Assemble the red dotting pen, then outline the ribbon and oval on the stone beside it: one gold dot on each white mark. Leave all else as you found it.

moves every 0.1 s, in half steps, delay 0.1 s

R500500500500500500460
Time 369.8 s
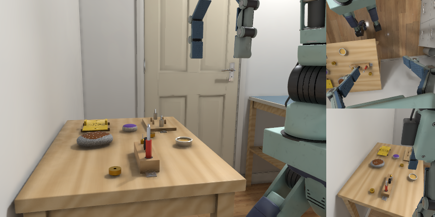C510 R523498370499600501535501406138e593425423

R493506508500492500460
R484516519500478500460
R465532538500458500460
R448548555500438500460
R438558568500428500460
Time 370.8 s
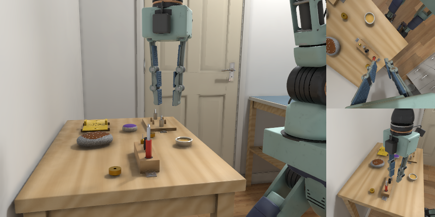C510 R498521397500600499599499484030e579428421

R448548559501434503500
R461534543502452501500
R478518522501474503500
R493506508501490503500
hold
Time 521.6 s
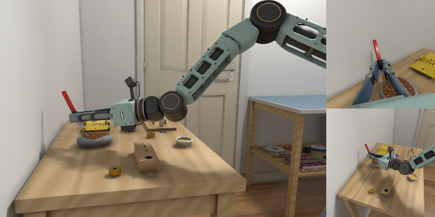C510 R438538435403514520520500598014e571472441

R507494509
R505504509
R503510503
hold
hold
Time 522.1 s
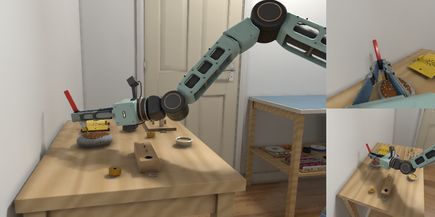C510 R439539436403514520520500598014e571472442

R500498500
R499492502
R494492504
R488496508
R491506505
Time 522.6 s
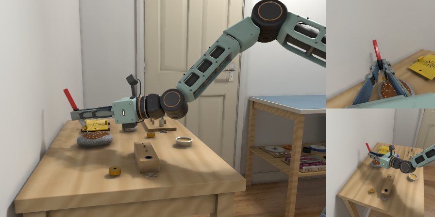C510 R438538437403514520520500598014e572471442

R497508501
R500506500
hold
R500496500
R504488501
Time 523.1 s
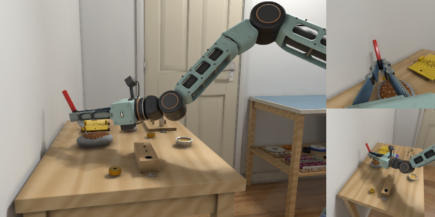C510 R437538437403514520520500598014e571473442

R521472502
R543460505499500497500
R571460505499502493500
R593468505497504490500
R604484505498504488500e565424487
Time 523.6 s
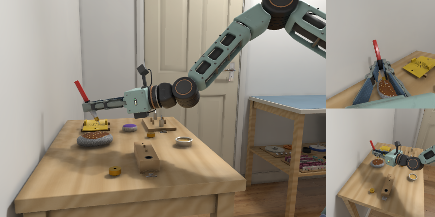C510 R452530438404518520521500598014e582458442

R605498508498504488500e563432482
R607502508496506488500e563438482
R608502509496506488500
R609502507497506486500
R608506505497506486500
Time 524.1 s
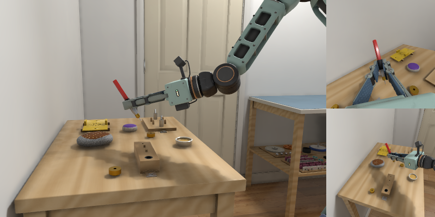C510 R481530440408530524525500597014e600441437

R605514506496506488500
R601526506497504490500
R582548505499502493500
R559568504
R532568502
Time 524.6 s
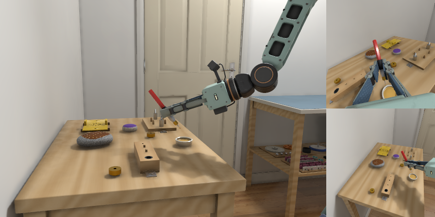C510 R504538441411537526527500596014e610435434

R512550498
R501526498
R498504499
R499480502
R494458500
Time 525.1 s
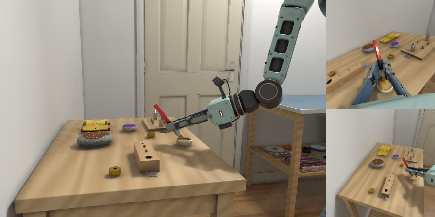C510 R506546441411537526528500596014e603442441

R473438498
R448428496499500502500
R421444494500498504500
R402470491503496510500
R393488492504496512500
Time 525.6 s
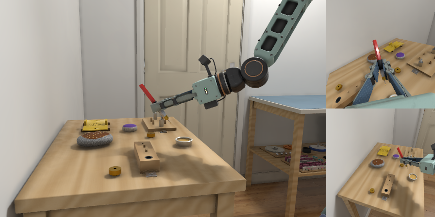C510 R490531440409534525526500596014e606437434

R392494491503496514500
R392498491503494514500
R391500493505494515500
R392500491505494515500
R392502489504494512500
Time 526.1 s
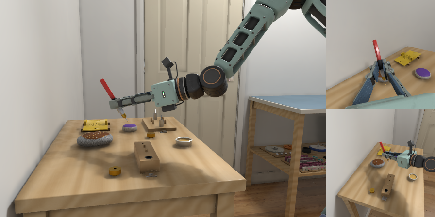C510 R460529437405522522522500598014e587452441

R396514491502496512500
R403526494503496510500
R427534494503496508500
R457532495
R479520498
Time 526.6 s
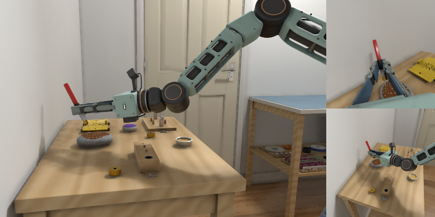C510 R438535435403514519519500598014e572470441

hold
hold
hold
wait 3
R497508501
R495514502
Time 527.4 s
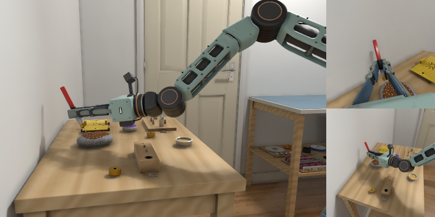C510 R437536436403514519519500598014e571471441

R495516502
R497512501
R500508500
hold
R500498500
